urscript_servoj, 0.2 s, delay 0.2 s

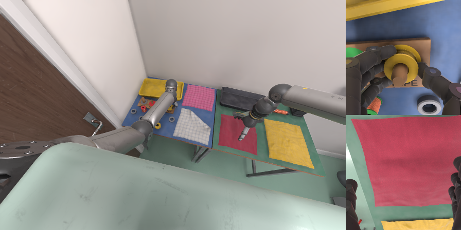R joints 88 51 -115 95 -64 -3 136, 513 -327 124, 0 1 -100, 100 -4 0, 126, tips 0 -75 145, 23 74 147, 0 74 147, -23 74 147. L joints 33 -6 -13 54 23 -87 70, 645 152 32, 3 6 -100, -20 -98 -7, 37, tips 0 25 144, 23 -18 146, 0 -30 147, -23 -18 145. Torso joints 866. Base. Camera 123 13 777, 51 11 -85, 22 -98 0
servoj([1.5413, 0.8892, -2.0002, 1.6587, -1.1128, -0.0567, 2.3740]) # right
rq_move(0) # right
set_thumb([0.000, -0.075, 0.145]) # right
set_index([0.023, 0.074, 0.147]) # right
set_middle([0.000, 0.074, 0.147]) # right
set_ring([-0.023, 0.074, 0.147]) # right
servoj([0.5820, -0.0992, -0.2340, 0.9464, 0.3960, -1.5112, 1.2256]) # left
rq_move(180) # left
set_thumb([0.000, 0.025, 0.144]) # left
set_index([0.023, -0.018, 0.146]) # left
set_middle([0.000, -0.030, 0.147]) # left
set_ring([-0.023, -0.018, 0.145]) # left
set_torso([0.866])
set_base([0.000, 0.000, 0.0000])

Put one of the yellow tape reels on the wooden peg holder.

servoj([0.5786, -0.0900, -0.2517, 0.9906, 0.4083, -1.5530, 1.2228]) # left
rq_move(156) # left
set_thumb([0.000, 0.034, 0.144]) # left
set_index([0.023, -0.030, 0.146]) # left
set_middle([0.000, -0.037, 0.147]) # left
set_ring([-0.023, -0.030, 0.146]) # left
